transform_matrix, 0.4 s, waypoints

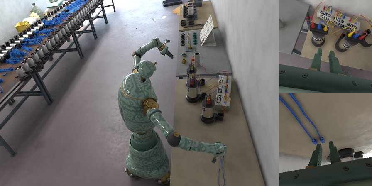R 493 -518 55, 35 57 -74, -85 52 0, 20. L 454 346 388, 60 -22 -77, -34 -94 1, 20. Base. Camera -56 -1429 1428, 6 79 -61, 97 -20 -17
right matrix: -0.386 -0.853 0.351 0.493 -0.636 0.521 0.569 -0.518 -0.669 -0.003 -0.744 0.055; gripper: 0.020
left matrix: 0.722 -0.342 0.602 0.454 -0.259 -0.940 -0.224 0.346 0.642 0.006 -0.767 0.388; gripper: 0.020
base: 0.000 0.000 0.000

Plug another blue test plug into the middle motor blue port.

right matrix: -0.359 -0.862 0.357 0.528 -0.615 0.506 0.604 -0.484 -0.702 -0.002 -0.712 0.018
left matrix: 0.722 -0.342 0.601 0.455 -0.259 -0.940 -0.224 0.346 0.642 0.006 -0.767 0.387
